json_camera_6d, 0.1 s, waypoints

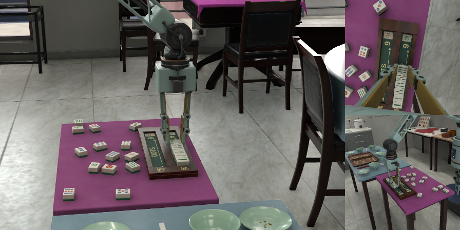R 8 69 1834, 0 94 34, 99 -5 14, 37. Base. Camera 736, 0 -94 -34
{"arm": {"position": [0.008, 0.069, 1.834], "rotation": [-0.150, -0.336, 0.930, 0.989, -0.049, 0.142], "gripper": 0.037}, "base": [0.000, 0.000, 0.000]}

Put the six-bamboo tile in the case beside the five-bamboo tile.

{"arm": {"position": [0.009, 0.071, 1.834], "rotation": [-0.143, -0.331, 0.933, 0.990, -0.047, 0.136], "gripper": 0.048}, "base": [0.000, 0.000, -0.001]}
